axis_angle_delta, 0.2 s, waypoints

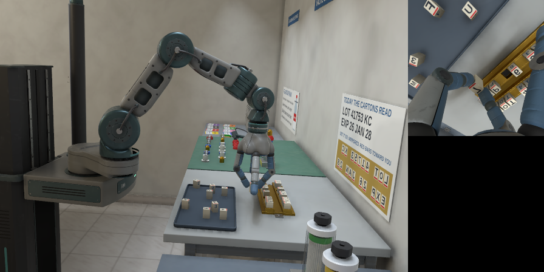R 579 26 80, -1 -4 -100, 100 3 -1, 17, tips 0 -18 157, 117 0 144, 0 18 157, -117 0 144. Base. Camera 570 -1082 437, -13 97 -19, 99 14 5

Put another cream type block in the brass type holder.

position: 5.0 4.5 -0.3; rotation: 0.19 -0.38 0.91 1.7; gripper: 1.4; thumb: 0.0 0.1 -0.1; index: -0.1 0.0 0.0; middle: 0.0 -0.3 -0.1; ring: 0.0 0.0 0.0
base: 0.0 0.0 0.0
